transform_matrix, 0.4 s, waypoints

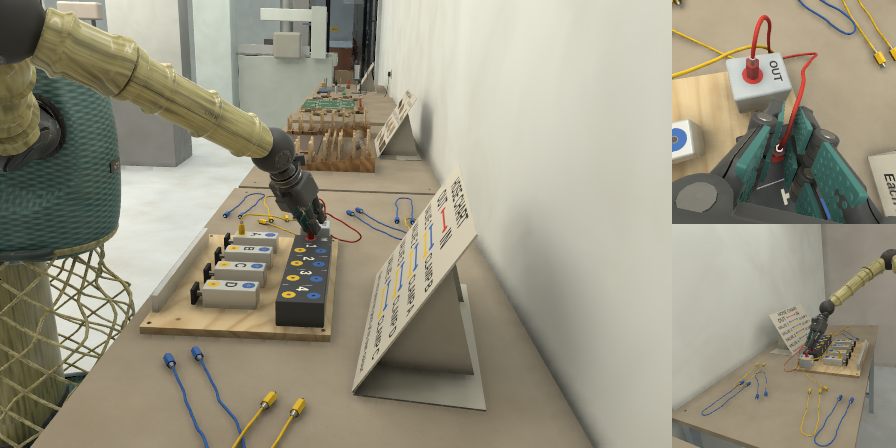R 715 -220 106, 33 52 -79, 84 -54 0, 12. Base. Camera 748 -1374 501, 1 94 -33, 100 -1 3
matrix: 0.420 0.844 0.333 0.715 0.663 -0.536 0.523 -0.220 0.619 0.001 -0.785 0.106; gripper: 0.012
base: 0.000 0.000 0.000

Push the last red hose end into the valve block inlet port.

matrix: 0.426 0.844 0.325 0.714 0.665 -0.536 0.520 -0.221 0.613 -0.005 -0.790 0.103; gripper: 0.025
